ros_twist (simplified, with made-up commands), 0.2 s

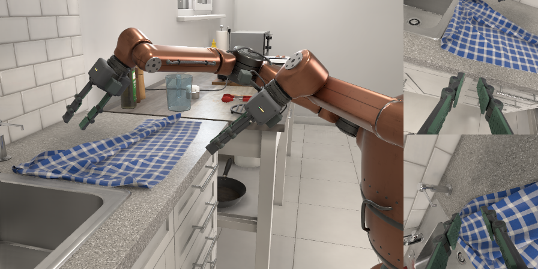R 888 -581 263, 59 -27 -76, -80 -22 -55, 44. L 623 -255 244, 51 -51 -69, -71 -71 0, 30. Camera 1080 489 555, -46 -83 -31, -87 49 0

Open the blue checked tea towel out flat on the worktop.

right_twist: {linear: {x: -0.208, y: -0.096, z: 0.024}, angular: {x: 0.18, y: 0.41, z: -0.19}}
right_gripper: {position: 0.044}
left_twist: {linear: {x: -0.126, y: -0.028, z: 0.018}, angular: {x: 0.04, y: 0.03, z: -0.01}}
left_gripper: {position: 0.030}
